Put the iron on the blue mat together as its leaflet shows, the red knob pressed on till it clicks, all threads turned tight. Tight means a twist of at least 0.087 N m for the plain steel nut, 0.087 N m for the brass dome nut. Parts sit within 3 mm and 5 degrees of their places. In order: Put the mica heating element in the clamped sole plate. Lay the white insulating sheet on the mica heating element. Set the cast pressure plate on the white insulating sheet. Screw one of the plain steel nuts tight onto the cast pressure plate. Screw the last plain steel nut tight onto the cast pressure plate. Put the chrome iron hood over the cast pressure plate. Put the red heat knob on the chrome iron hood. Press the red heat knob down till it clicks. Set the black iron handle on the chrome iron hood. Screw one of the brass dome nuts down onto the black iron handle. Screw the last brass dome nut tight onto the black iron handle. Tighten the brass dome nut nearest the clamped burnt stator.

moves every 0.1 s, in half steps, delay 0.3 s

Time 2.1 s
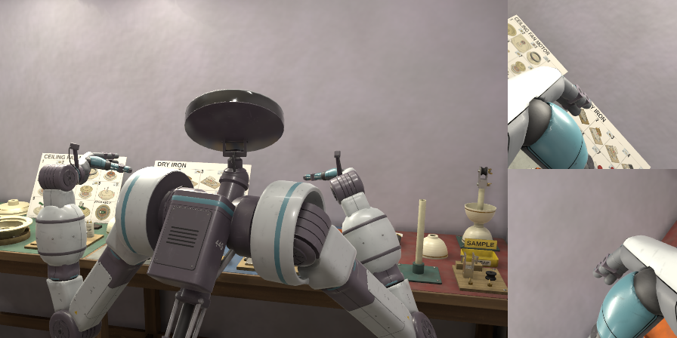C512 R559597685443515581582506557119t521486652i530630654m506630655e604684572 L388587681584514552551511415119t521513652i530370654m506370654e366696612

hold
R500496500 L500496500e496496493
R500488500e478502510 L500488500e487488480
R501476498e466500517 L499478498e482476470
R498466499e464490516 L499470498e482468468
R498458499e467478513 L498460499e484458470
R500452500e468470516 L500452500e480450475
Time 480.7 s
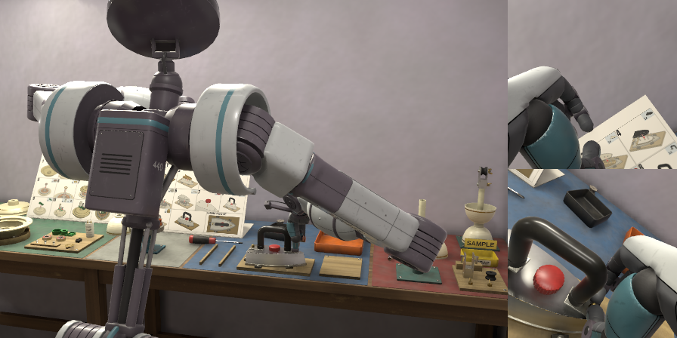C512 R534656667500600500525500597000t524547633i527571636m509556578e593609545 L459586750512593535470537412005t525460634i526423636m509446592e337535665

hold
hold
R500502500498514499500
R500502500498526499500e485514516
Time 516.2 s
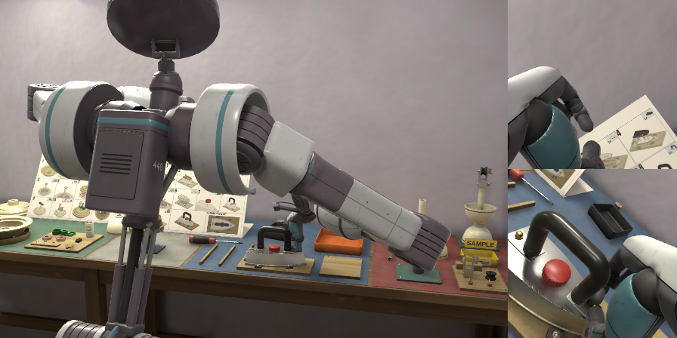C512 R534656668500600500495500600000t523545633i527570636m509555583e596606542 L459586750512593535470537412005t525460634i526423636m509446592e337535665

R501502496501522498500
R501502496499522498500
R501502496498520499500t505523486i505478485m500500499
R501502498500512500500
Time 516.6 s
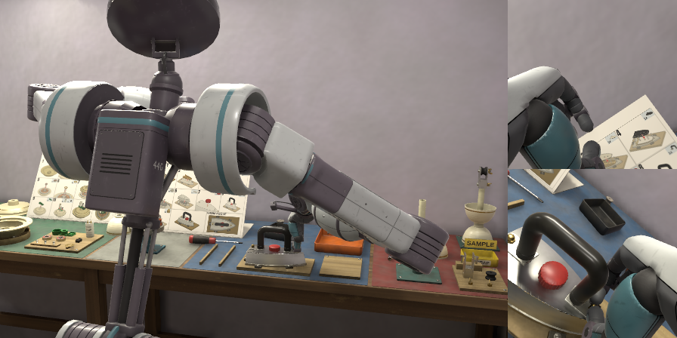C512 R534656668499600500508500600000t524546633i527570636m509555583e594609543 L459586750512593535470537412005t525460634i526423636m509446592e337535665

Rt506524485i505477484
hold
Rt506525485i505476483m500500499
R501502498500504500500
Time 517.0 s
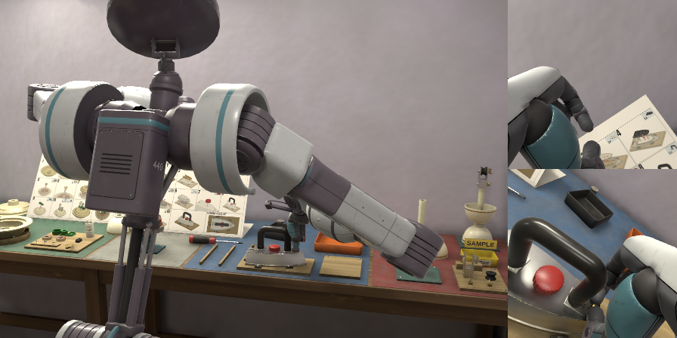C512 R534656668500600500519500598000t523546633i527570636m509555582e592611543 L459586750512593535470537412005t525460634i526423636m509446592e337535665

R499502498500510500500t506526484i505475482
R499502498500518500500
R499502498498522499500t507527483i506474481m500501499
R501502498498522499500
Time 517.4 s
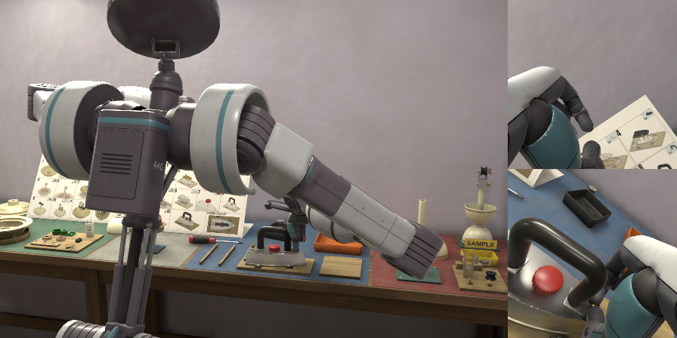C512 R534656668500600500522500598000t523546634i528570636m509555581e592612544 L459586750512593535470537412005t525460634i526423636m509446592e337535665

R501502496500522500500t508528482i506473480
R501502496500520500500e489510509
R499502498501514498500t508529481i507473479m500500499
hold
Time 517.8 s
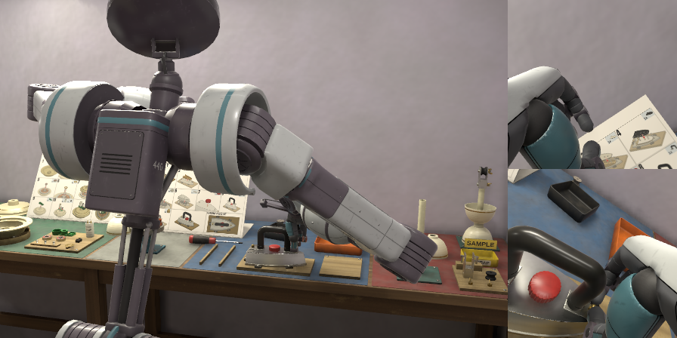C512 R534656667500600500538500592000t522546634i527570636m509556580e589615545 L459586750512593535470537412005t525460634i526423636m509446592e337535665

Rt508530480i507472478
hold
Rt506523486i505478485
Rt502508496i501492496
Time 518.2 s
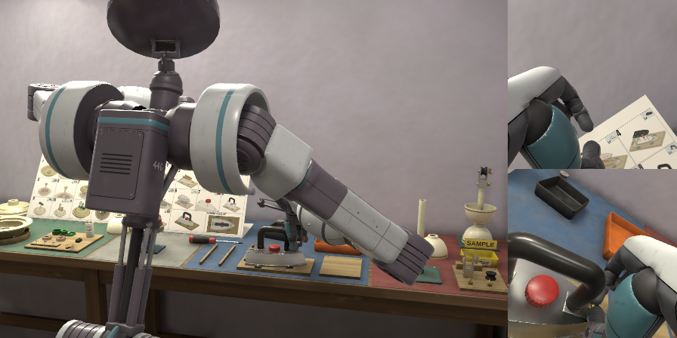C512 R534656667500600500542499591000t522546634i527570636m509556579e588616546 L459586750512593535470537412005t525460634i526423636m509446592e337535665

R499500498t500499500i500501500
hold
R501496498500498500500t500498500i500501500
R505484497500492500500t500498500i500501500
R511468497500484500500t500496500i499503500
R522454496499476502500t501494500i499506500m500499504
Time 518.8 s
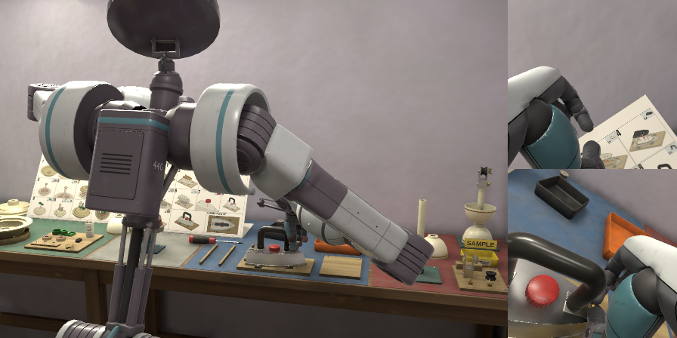C512 R534656667500600500542500591000t522545634i527571636m509556579e588616546 L459586750512593535470537412005t525460634i526423636m509446592e337535665

R531450495499472502500t501496500i499505499m500500507
R529456494499474502500i500503499m500500507
R523468494499480502500t501500499m500500508
R513482498500490500500m500499506
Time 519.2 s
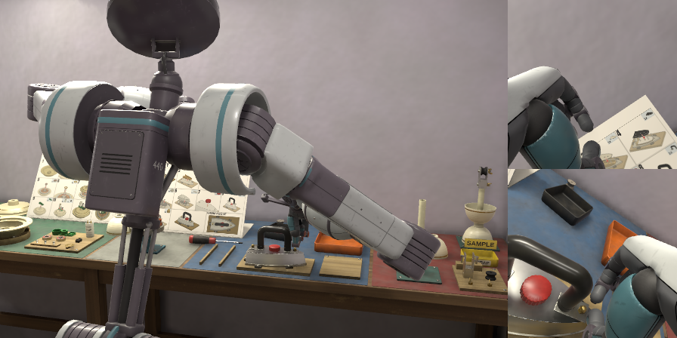C512 R538649666500600500529500596004t523540634i526575636m509555581e594608543 L459586750512593535470537412005t525460634i526423636m509446592e337535665

Rt501500500m500499506
hold
hold
R500482500504500499500 L508510481498498499500
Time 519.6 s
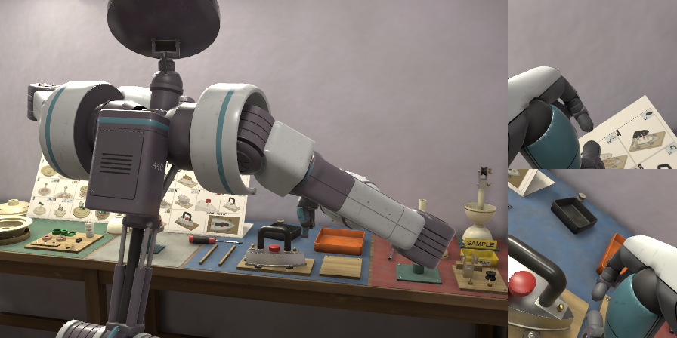C512 R542643665501600500517500598006t524540633i526577635m509555590e597603541 L459586750512593535470537412005t525460634i526423636m509446592e337535665

R506460502507502498500e509484498 L516520461499496498500
R522446511514506496500e512478495 L526532439497494495500
R542442521519510493500e513480491 L533540424495492494500
R560452530519512493500e510484488 L538548415495492496500
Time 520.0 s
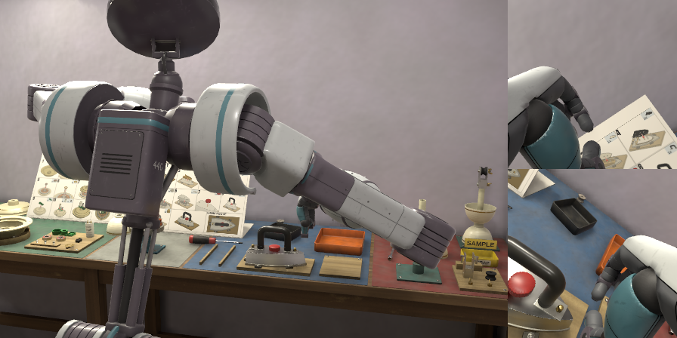C512 R542639666501600503518497598006t524539633i527577635m509554593e598602540 L461588746512593534472536411005t525460634i526423636m509446592e337536665

R574464539519514493500e508488488 L540548416495490496500
R581472543521514492500e505492489 L540550416493490496500
R583482543519514493500e505498491 L538556415490492497500
R583480545516514494500e501498498 L537554417490492499500
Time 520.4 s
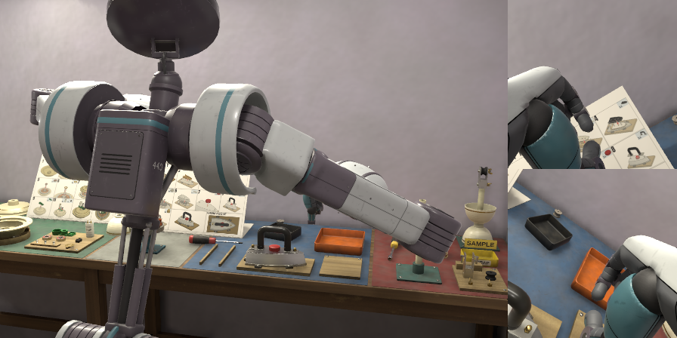C512 R554628672507598516526482595006t524539633i527577635m509554593e600598538 L468597728514594532479535409005t525460634i526423636m509446592e341541667

R583482545516516494500e499498504 L537554417489492501500
R584488546514516496500 L537558419487492500500
R584494546509516498500 L536562421485492502500e558530521
R581492545509516498500 L537558423484492504500e565526521
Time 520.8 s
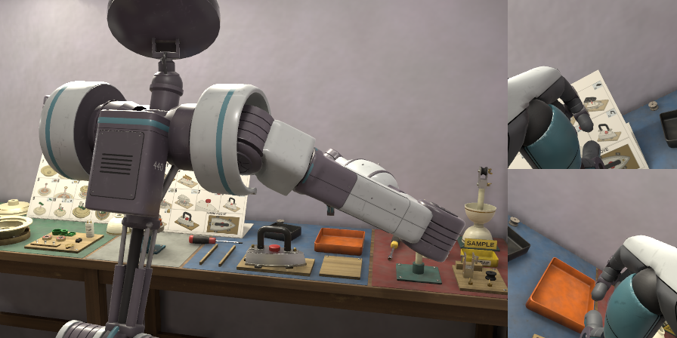C512 R573623682514595527535470589006t524539633i527577635m509554593e601597538 L476609710514595527485528405005t525460634i526423636m509446592e350546671

R574496541507514498500 L537562423484492506500e565530519
R559498532504510499500 L537562423484492506500e570536517
R541498523504508499500 L535562425485492508500e571536515
R521500513 L530562434483492508500e566540509
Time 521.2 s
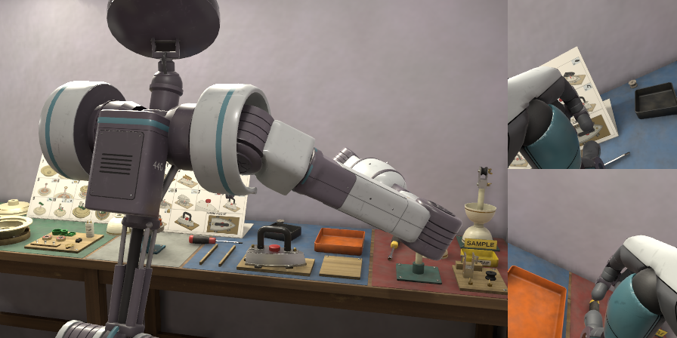C512 R588621691517594530544465583006t524539633i527577635m509554593e600598542 L483621694511598518490519402005t525460634i526423636m509446592e363553676

L526560449483494508500e555538506
L515554469485496508500e541530502
L508544488489496509500e527520502
L502524499492498506500
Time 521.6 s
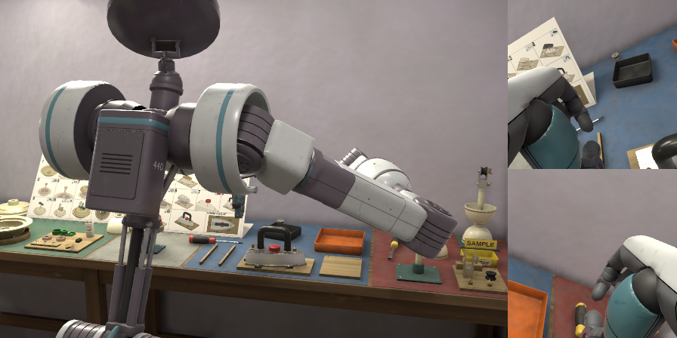C512 R596621695519593532547463580006t524539633i527577635m509554593e599598544 L489634679505600507496507400005t525460634i526423636m509446592e376562678

hold
L500500500500500500500
L500498500
L500502500500498500500
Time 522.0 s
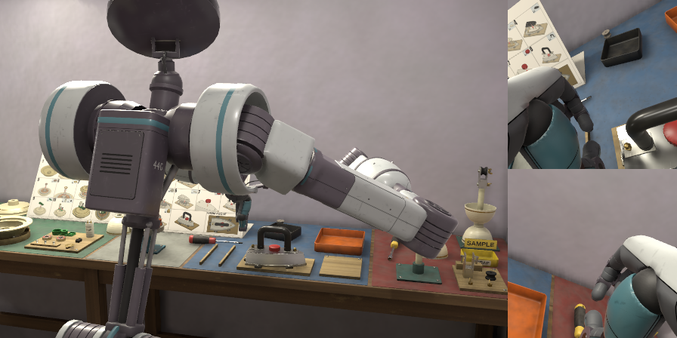C512 R596621695519593532547463580006t524539633i527577635m509554593e599598544 L490642675500600499498499400005t525460634i526423636m509446592e380565678

L507512498500490500500
L518526495500480500500
L525538493502470501500
L528542491502468501500e562542495
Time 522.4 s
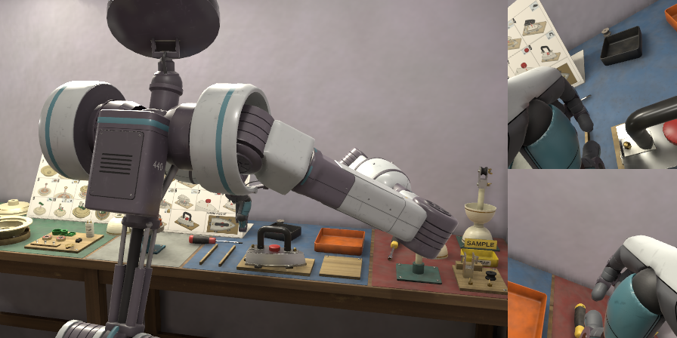C512 R596621695519593532547463580006t524539633i527577635m509554593e599598544 L491643675500600499501499400005t525460634i526423636m509446592e382566678

L523538494502474501500e550534494
L516532496500482500500e535526494
L509528497500490500500
L503524497
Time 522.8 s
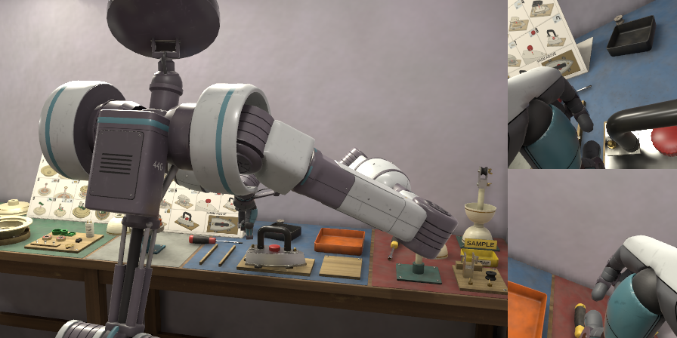C512 R596621695519593532547463580006t524539633i527577635m509554593e599598544 L496651674500600500522500402005t525460634i526423636m509446592e393574677

L502512501
hold
hold
hold
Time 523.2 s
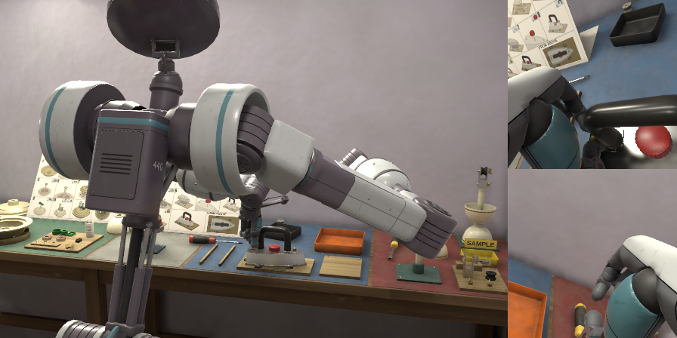C512 R596621695519593532547463580006t524539633i527577635m509554593e599598544 L497656674500600500527500404005t525460634i526423636m509446592e396578676

L500502500500502500500t500499499i500501499
L500502500500504500500t500495498i501506498m500500499
L500502500500500500500t499497500i500504500m500500501
L500502500t499496500i500504500
Li500504501m500500501
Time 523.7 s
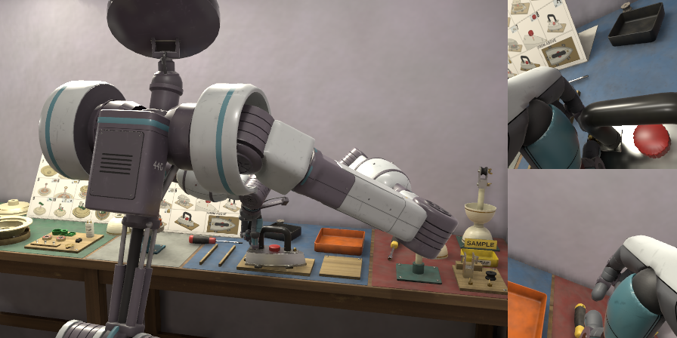C512 R596621695519593532547463580006t524539633i527577635m509554593e599598544 L498656674500600500525500403005t525460633i527424635m509446592e396578676

L500502500500502500500t500497500i500505500
Lt500497500i500499500
Lt501496500i500499499
Lt501496498i501506497m500500499
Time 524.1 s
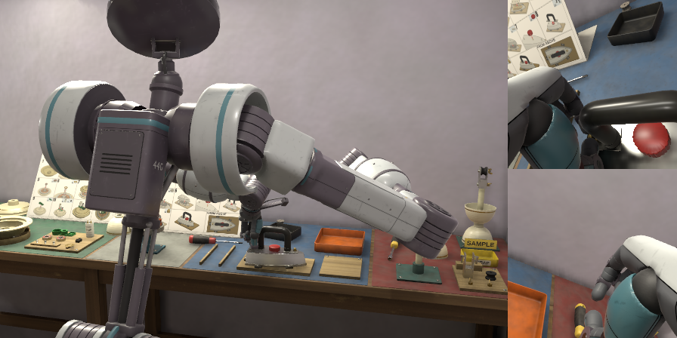C512 R596621695519593532547463580006t524539633i527577635m509554593e599598544 L498657674500600500526500403000t524456633i527429636m509446593e396578676

Lt503485491i504518490m500500496
L502500501500502500500t504476484i506527483
L502500501500512500500t505472481i507529480m500500496
L502500501500520500500m500500496
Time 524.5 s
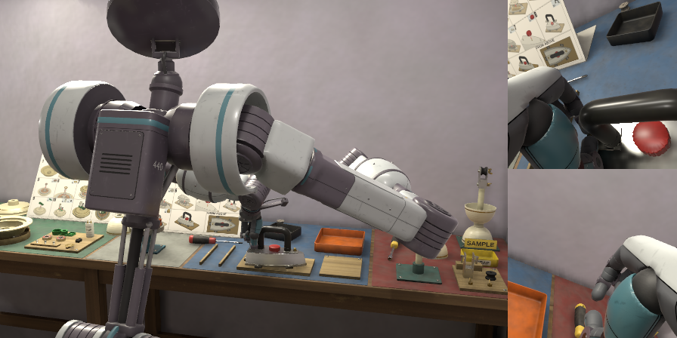C512 R596621695519593532547463580006t524539633i527577635m509554593e599598544 L498657674500600500525500403000t524453633i527429635m509446592e396578676

L502500501500524500500t505471480i507529479m500500496e482482505
L502502501500524500500m500500496
L502502501500526500500i507529478m500500496
L502502501500524500500
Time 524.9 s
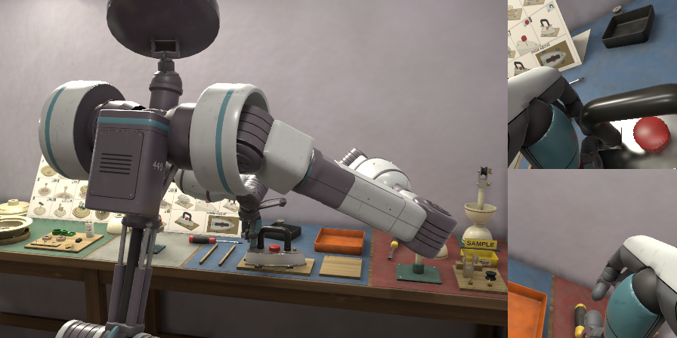C512 R596621695519593532547463580006t524539633i527577635m509554593e599598544 L498656674500600500513500401000t524454634i527430636m509446586e393576676

L502502501500514500500m500500496
hold
L502502499498502499500
Lt505471479m500499498
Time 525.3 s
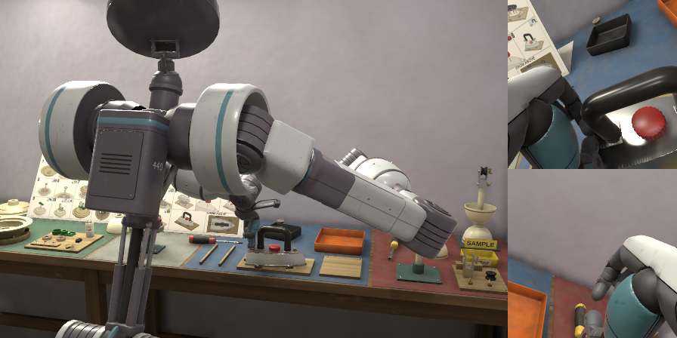C512 R596621695519593532547463580006t524539633i527577635m509554593e599598544 L498656674500600501498501400000t524454634i527430636m509446582e389573677

hold
L502502499500502500500
L502502501500510500500e495488503
L502502501500520500500
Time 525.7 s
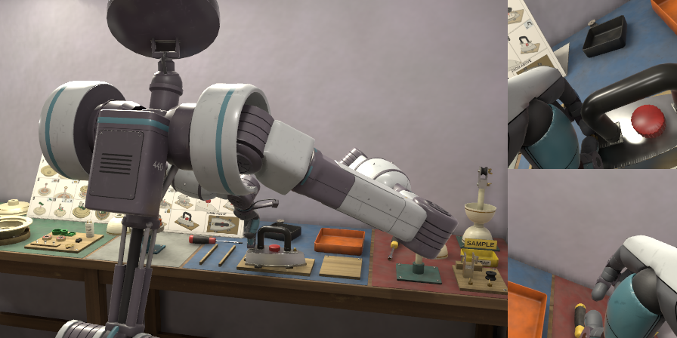C512 R596621695519593532547463580006t524539633i527577635m509554593e599598544 L498656674500600500498500400000t524454634i527430636m509445580e389573677

L502502501500524500500
L504502501500526500500
L504502501500526500500
L504502501500524500500
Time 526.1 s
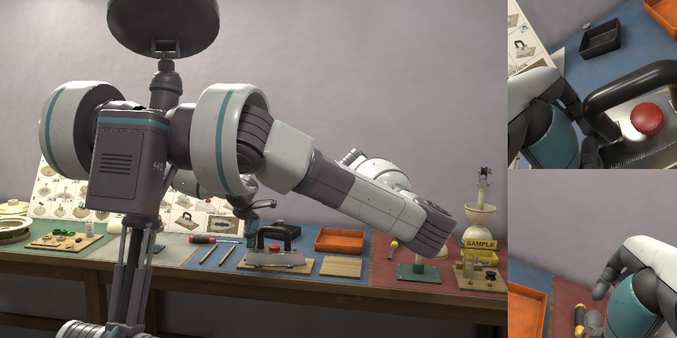C512 R596621695519593532547463580006t524539633i527577635m509554593e599598544 L498656674500600500488500401000t524454634i527430636m509444579e386571677

L502502501500514500500
hold
L502502499500502500500
Le504494501
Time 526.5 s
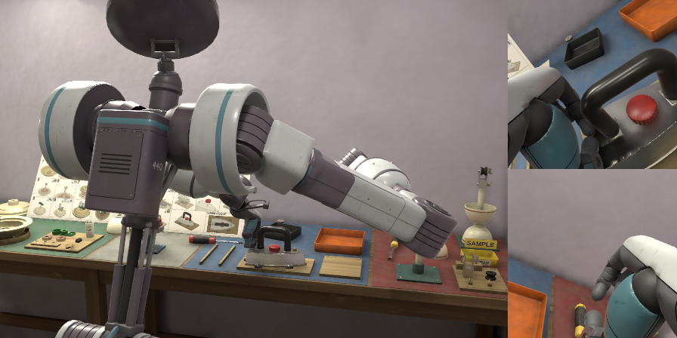C512 R596621695519593532547463580006t524539633i527577635m509554593e599598544 L498656674500600500472500404000t524454634i527430636m509444579e382569677

hold
hold
L504502501500512500500
L504502501500522500500
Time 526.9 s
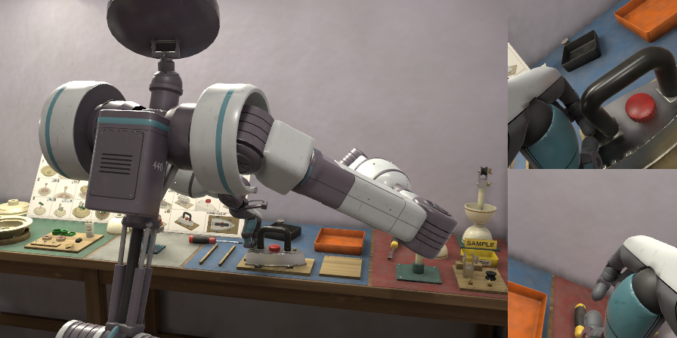C512 R596621695519593532547463580006t524539633i527577635m509554593e599598544 L498656674500600501471501404000t524454634i527430636m509444579e382568677

L504502501500524500500
L504502501498524499500
L504502501498526499500e483482501
L504502501500524500500
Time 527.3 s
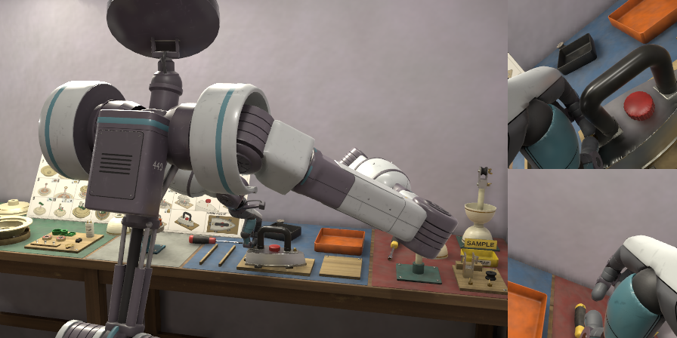C512 R596621695519593532547463580006t524539633i527577635m509554593e599598544 L498656675500600501462501408000t524454634i527430636m509444579e380567677

L504502499500516500500
hold
hold
L502500501500500500500
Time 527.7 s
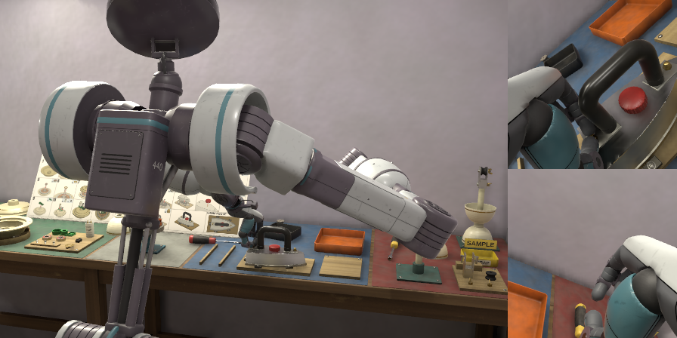C512 R596621695519593532547463580006t524539633i527577635m509554593e599598544 L498656675500600500447501415000t524454634i527430636m509444579e376564677

hold
hold
hold
L500500500500500500500
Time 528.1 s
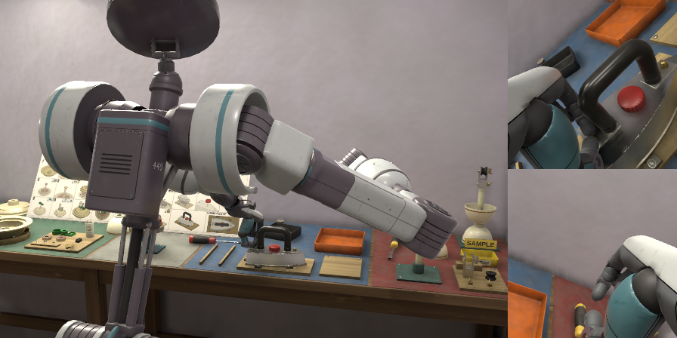C512 R596621695519593532547463580006t524539633i527577635m509554593e599598544 L498656675501600500447501415000t525454634i527430636m509444579e376564677

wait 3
Lt504472480i506528479
L502500501t502485492i503515492
L502500499499502502500t500501500i500501500
L504502499i500499500
L502502499500502500500t500501500
Lt501501500i500498500
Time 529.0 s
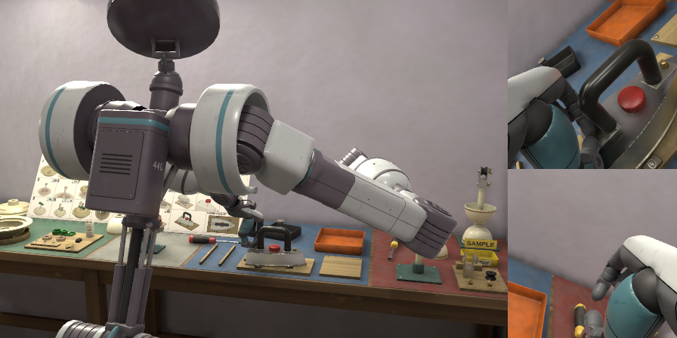C512 R596621695519593532547463580006t524539633i527577635m509554593e599598544 L498656675500600500447500415000t525454634i527430637m509444579e376564677

L500500500t501502500i500498500
Lt500506499i499494499m500500501
Lt500507499i499493499m500501507
Lt499504499i499495499m500502509
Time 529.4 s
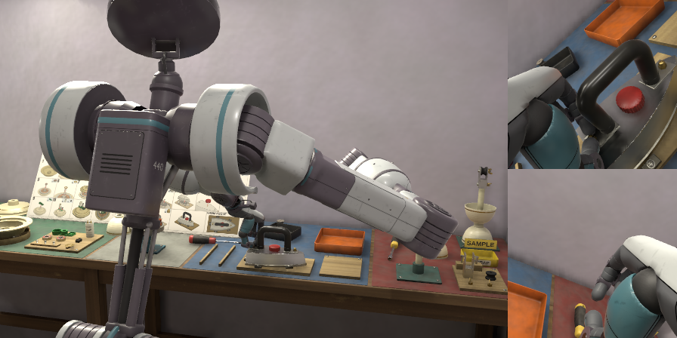C512 R596621695519593532547463580006t524539633i527577635m509554593e599598544 L498656674500600500446500416000t525456634i527428637m509444579e376564677

Li500499500m500502509
Lt500499500m500500507
Lt500499500i500501500m500499505
hold
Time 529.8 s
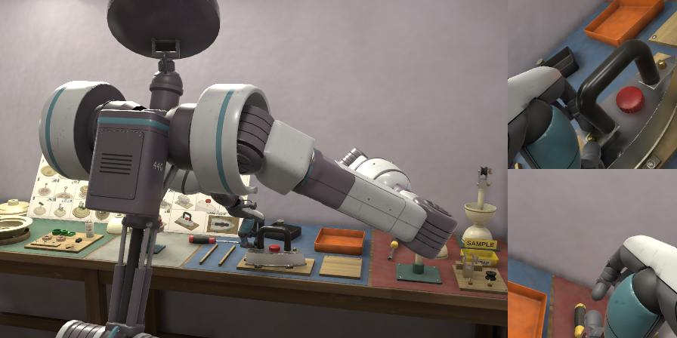C512 R596621695519593532547463580006t524539633i527577635m509554593e599598544 L498656675500600500446500416006t524461633i526422636m509447587e376564677

hold
L496488501500496500500
L491474502500488500500
L482460505500478500500
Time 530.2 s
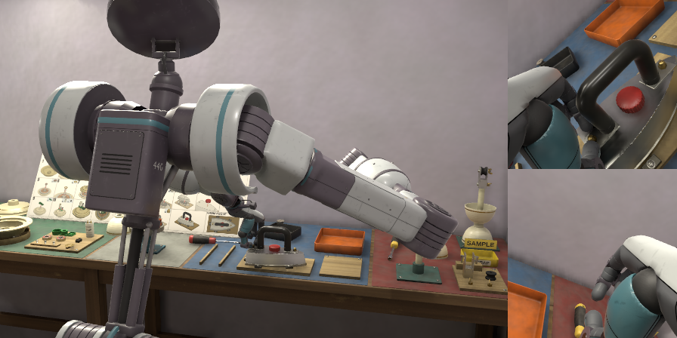C512 R596621695519593532547463580006t524539633i527577635m509554593e599598544 L498656675500600500446500416006t524460633i526423636m509446592e376564677

L473452507500472500500e491478502
L473452507500472500500e491476502
L477462506499478502500e493480502
L485478502499486502500
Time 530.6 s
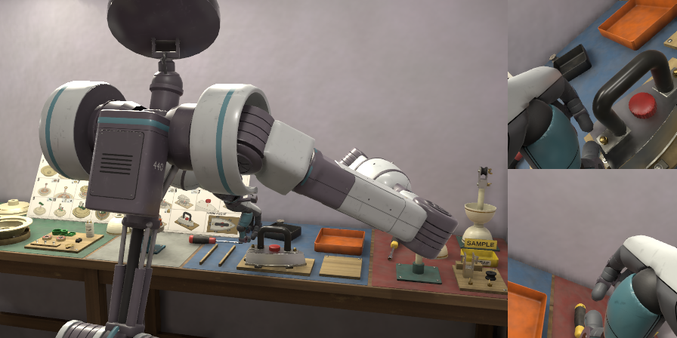C512 R596621695519593532547463580006t524539633i527577635m509554593e599598544 L494647676501600500461501408005t524460633i526423636m509446592e374561677

L493490502
hold
hold
L500498500
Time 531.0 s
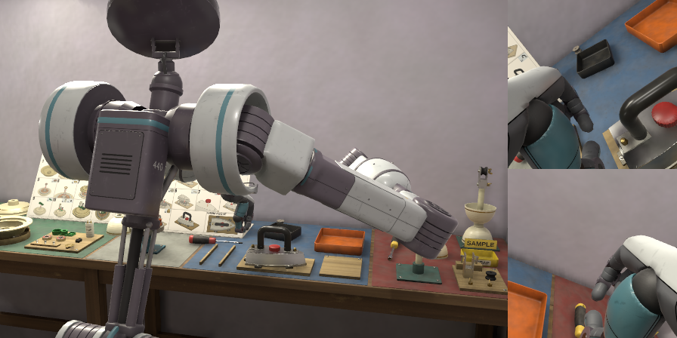C512 R596621695519593532547463580006t524539633i527577635m509554593e599598544 L491643676500600500469500405005t524460633i526423636m509446592e373559678

L496486501502500499500t500504500i500496499
L489470501507500496500t500507500i499493499
L480450503511500491500t500511502i499490500
L474438503514500489500t500509500i499491500e457474491
L472432504515500490500e455470491
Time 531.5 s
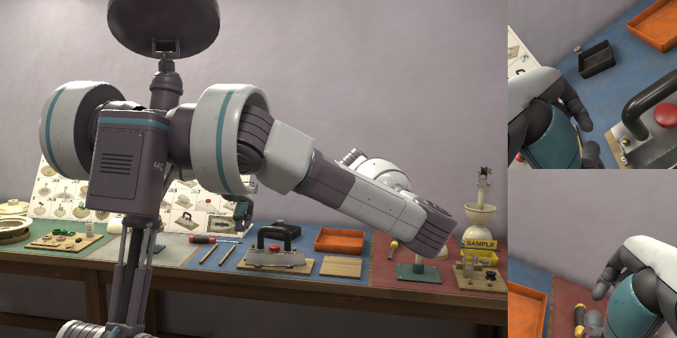C512 R596621695519593532547463580006t524539633i527577635m509554593e599598544 L490640677502600503469503405010t524463633i526420635m509446592e371557677

L474434503515500490500e457474489
L480450503511500491500e465482492
L486466504508500494500e477488493
L493484502505500497500
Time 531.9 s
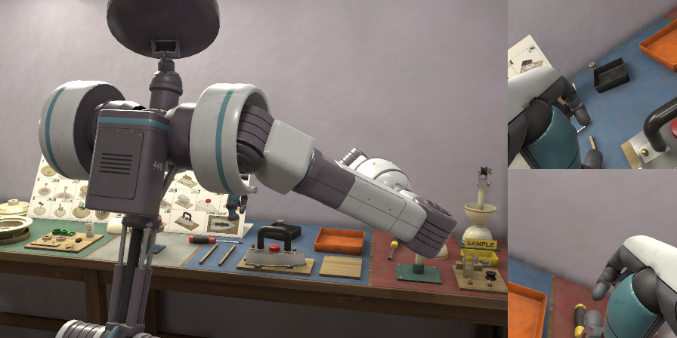C512 R596621695519593532547463580006t524539633i527577635m509554593e599598544 L484626678510599514470516406023t524472633i525411635m509446592e361552675

hold
hold
hold
hold
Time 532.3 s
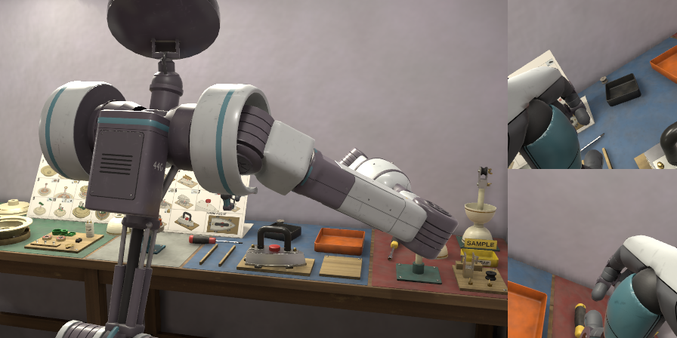C512 R596621695519593532547463580006t524539633i527577635m509554593e599598544 L483621679513598518471521407023t524472633i525411635m509446592e358550674

hold
hold
hold
hold
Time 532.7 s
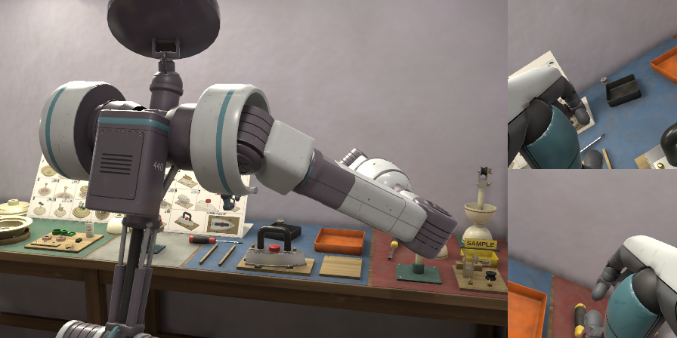C512 R596621695519593532547463580006t524539633i527577635m509554593e599598544 L483621678513598518471521407023t524472633i525411635m509446592e358551674

hold
hold
hold
hold
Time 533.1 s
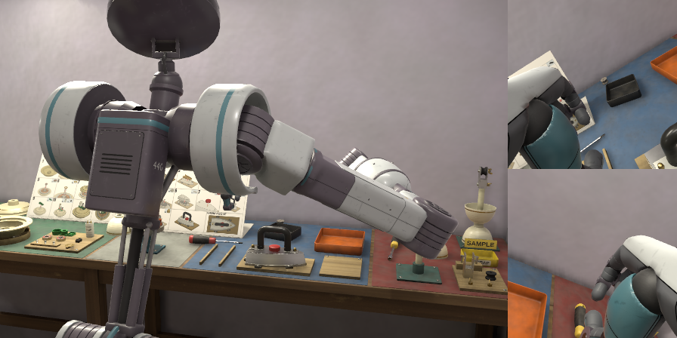C512 R596621695519593532547463580006t524539633i527577635m509554593e599598544 L483621678513598518471521407023t524472633i525411635m509446592e358551674

done
